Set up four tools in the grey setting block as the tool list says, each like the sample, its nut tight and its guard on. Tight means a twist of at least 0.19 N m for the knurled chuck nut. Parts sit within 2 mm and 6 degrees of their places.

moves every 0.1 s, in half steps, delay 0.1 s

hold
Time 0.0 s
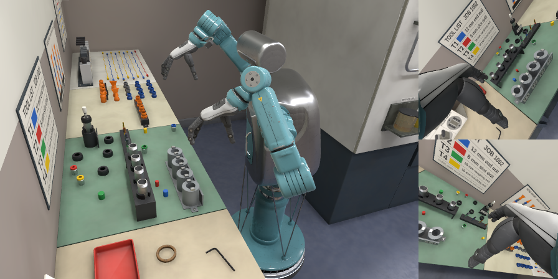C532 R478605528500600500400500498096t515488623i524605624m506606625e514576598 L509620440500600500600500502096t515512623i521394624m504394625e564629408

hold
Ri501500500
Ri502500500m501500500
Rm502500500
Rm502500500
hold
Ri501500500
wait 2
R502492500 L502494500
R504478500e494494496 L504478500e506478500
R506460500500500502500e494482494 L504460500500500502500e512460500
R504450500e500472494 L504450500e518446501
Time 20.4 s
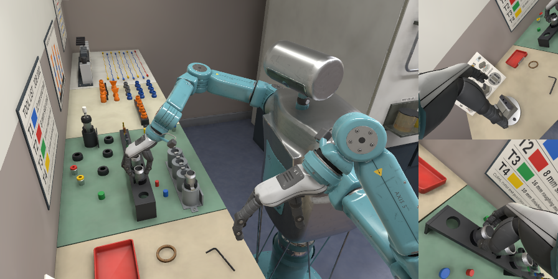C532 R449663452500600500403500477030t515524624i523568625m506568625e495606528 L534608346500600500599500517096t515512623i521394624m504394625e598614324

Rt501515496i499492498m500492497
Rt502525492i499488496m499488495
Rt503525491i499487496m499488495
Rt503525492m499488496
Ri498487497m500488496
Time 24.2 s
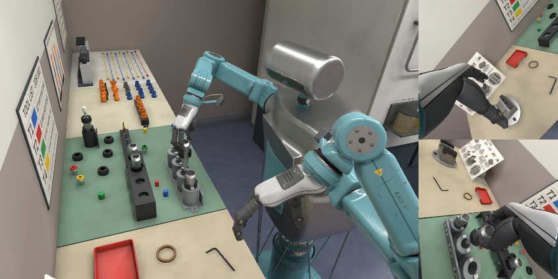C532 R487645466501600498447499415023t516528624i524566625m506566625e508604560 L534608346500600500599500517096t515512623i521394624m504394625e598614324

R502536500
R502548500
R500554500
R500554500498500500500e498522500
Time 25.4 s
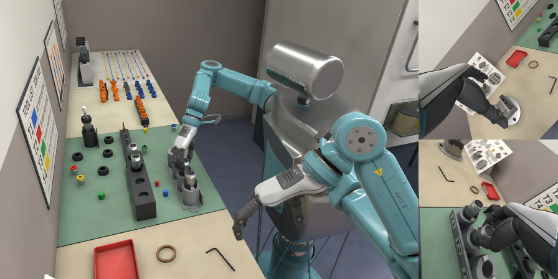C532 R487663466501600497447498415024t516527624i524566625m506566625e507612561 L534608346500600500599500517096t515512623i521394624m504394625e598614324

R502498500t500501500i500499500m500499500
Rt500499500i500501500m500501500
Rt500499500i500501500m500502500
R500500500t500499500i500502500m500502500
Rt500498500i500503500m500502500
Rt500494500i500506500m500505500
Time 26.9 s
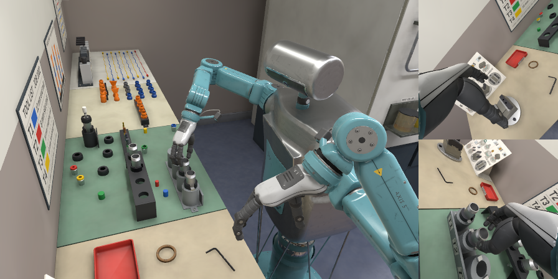C532 R483654467500600500447500415039t515520624i524574625m506573626e507608560 L535608346500600500599500517096t515512623i521394624m504394625e598614324

R412460506
R400468508500502500500e487488475
R394478510500504500500
R390486509
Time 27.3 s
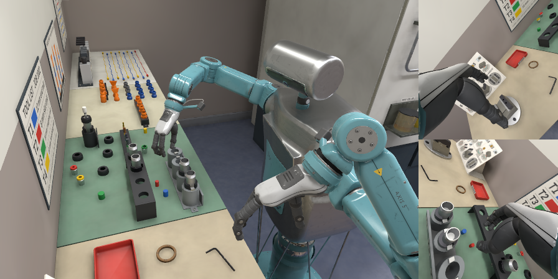C532 R466647468500600500446500416039t515520624i524574625m506573626e504606555 L534608346500600500599500517096t515512623i521394624m504394625e598614324

R400498508500504500500
R416510507
R440524506500502502500
R466536505
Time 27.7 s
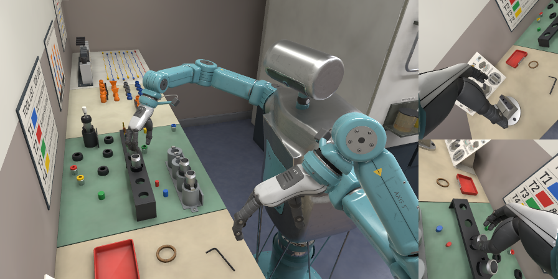C532 R446648469501600500444501417039t515520624i524574625m506574626e500609547 L534608346500600500599500517096t515512623i521394624m504394625e598614324

R486534503500502502500
R494522502
R498510500
hold
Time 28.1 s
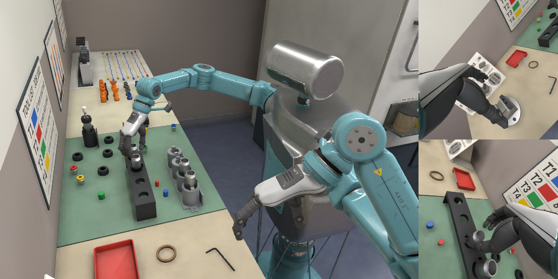C532 R443654470500600500443500418039t515520624i524574625m506574626e499612547 L535608346500600500599500517096t515512623i521394624m504394625e598614324

hold
hold
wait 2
R502512500e500496500
R502524498
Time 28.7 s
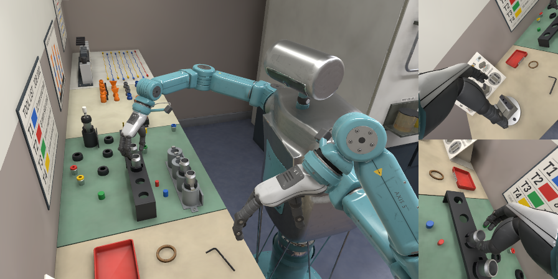C532 R443654470500600500443500418039t515520624i524574625m506574626e499612547 L534608346500600500599500517096t515512623i521394624m504394625e598614324

R500536500
R500542500t500502500i500497500m500497500
R500534500t500505500i500495500m500494500
R502520500
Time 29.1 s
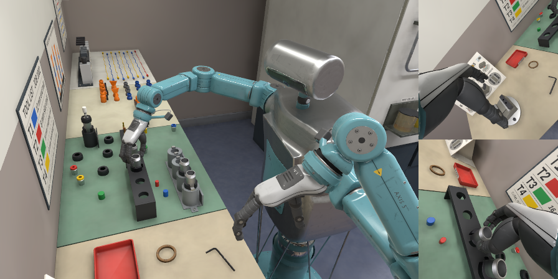C532 R443662470500600500443500418032t515523624i524570625m506570626e499615547 L534608346500600500599500517096t515512623i521394624m504394625e598614324

R500506500t500504500i500496500
Rt500501500i500499500
Rt500506499i500497499m500496498
Rt501516496i499493498m500491497
Rt502525492i499488497m500487495
Rt502525492i499489497
Rt502526492i499488497m499486495
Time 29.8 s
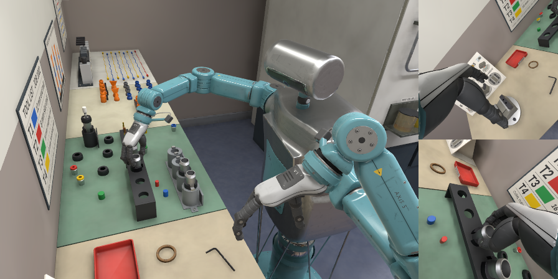C532 R443663470500600500443500418023t516528624i524566625m506566625e499615547 L535608346500600500599500517096t515512623i521394624m504394625e598614324

Rt502526491i498488496
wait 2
R500490500
R500476500
R500448498
R500424498
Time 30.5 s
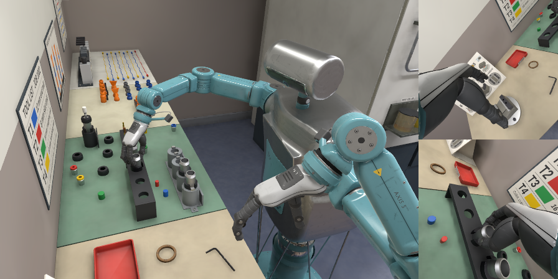C532 R443659470500600500443500418023t516528624i523566625m505566625e499613547 L534608346500600500599500517096t515512623i521394624m504394625e598614324

R500406498
R502408500500502500500e504458494
R512426504500510500500e508458502
R524450509500520500500e513464515
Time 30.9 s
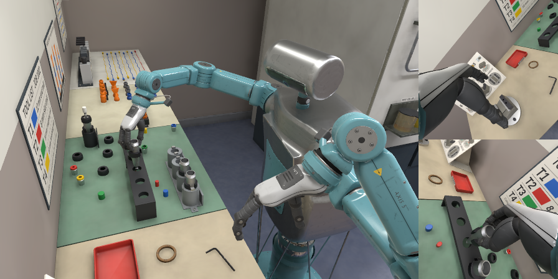C532 R443643470500600500442500418023t516528624i523566625m505566625e500606546 L534608346500600500599500517096t515512623i521394624m504394625e598614324

R534464511500530500500
R537472514500536500500
R539480514500536500500
R539482516500538500500
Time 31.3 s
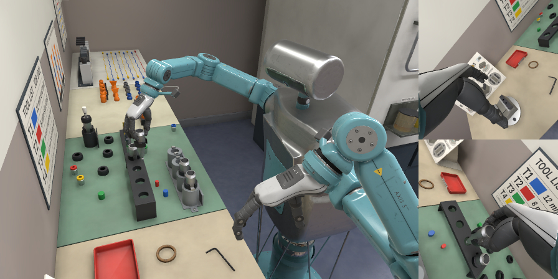C532 R451636473500600500424500435023t516528624i523566625m505566625e504600552 L534608346500600500599500517096t515512623i521394624m504394625e598614324

R541486514500538500500
R541488514500538500500
R541490514500538500500e514474507
R539490516500538500500e514472505
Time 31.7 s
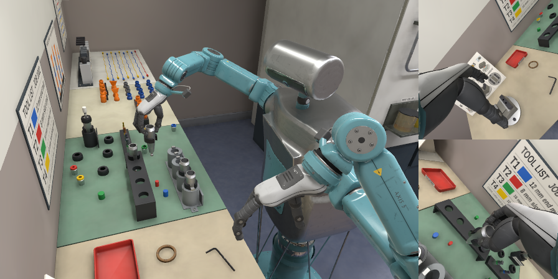C532 R460634476500600500409500459023t516528624i523566625m505566625e507596555 L534608346500600500599500517096t515512623i521394624m504394625e598614324

R539492514500538500500t501525490
R541496514500538498500
R541498514500538498500
R541498514500538500500
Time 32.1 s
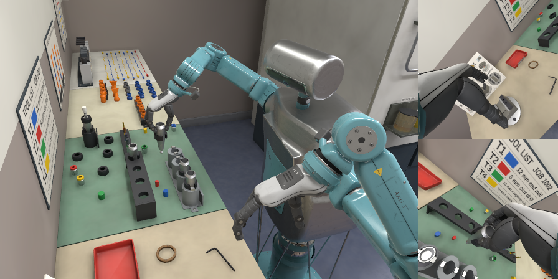C532 R467634478500600500402500482023t515528623i523566625m505566625e509592555 L534608346500600500599500517096t515512623i521394624m504394625e598614324

R541500514500538500500
R539504514500538498500
R537508514502536498500
R536514511502532500500e499484484
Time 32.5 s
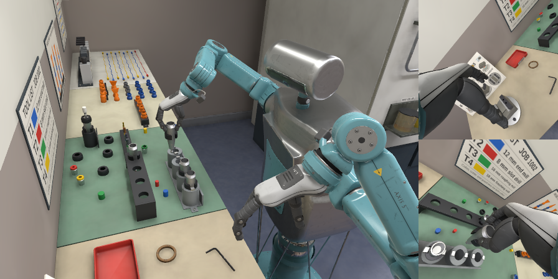C532 R475635482500600499400500510023t515528623i523566625m505566625e509589552 L534608346500600500599500517096t515512623i521394624m504394625e598614324

R526524509500524500500e497494486
R518530505500516498500e494500490
R508522502500508498500
R502510500
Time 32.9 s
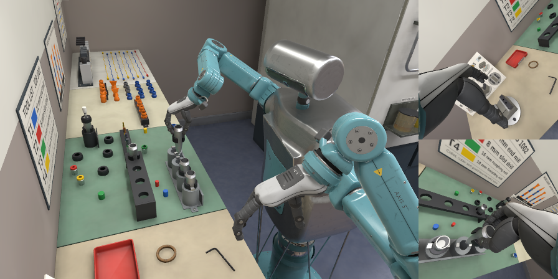C532 R480641483500600500403500525023t515528623i523566625m505566625e508588550 L534608346500600500599500517096t515512623i521394624m504394625e598614324

hold
hold
hold
hold
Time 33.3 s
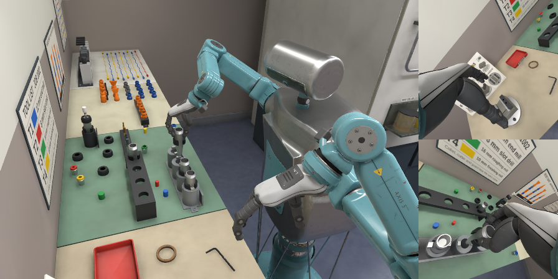C532 R480642483500600500403500526023t515528623i523566625m505566625e508589550 L534608346500600500599500517096t515512623i521394624m504394625e598614324

hold
R502508500502504502500
R502518498504508502500
R502524498504508502500
R502526498
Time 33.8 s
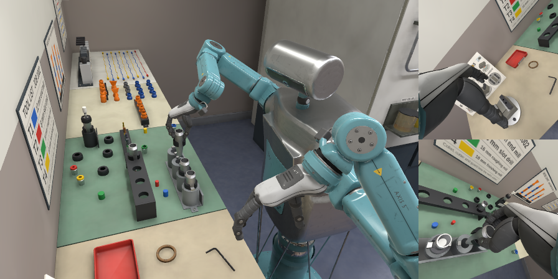C532 R481645483499600501404499529023t515528623i523566625m505566625e506589548 L534608346500600500599500517096t515512623i521394624m504394625e598614324

R502538500502500500500t502525492m501485494
R502548500
R500554500
R500552500
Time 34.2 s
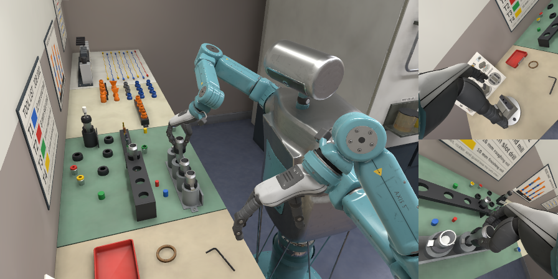C532 R481654483499600503405498530024t515527624i523565625m507566625e503594546 L534608346500600500599500517096t515512623i521394624m504394625e598614324

R500540500e492514494
R500524500
R500512500
R502508500
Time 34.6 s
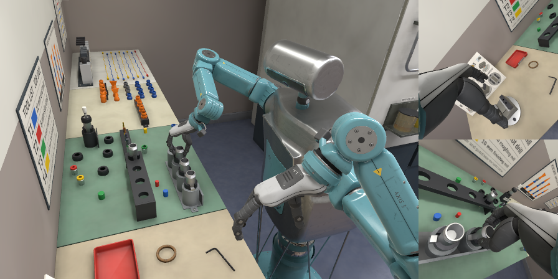C532 R481662483499600502405498530024t515527624i523565624m507566625e502597545 L534608346500600500599500517096t515512623i521394624m504394625e598614324

hold
hold
hold
R502502500t501513496i499494498m499492497
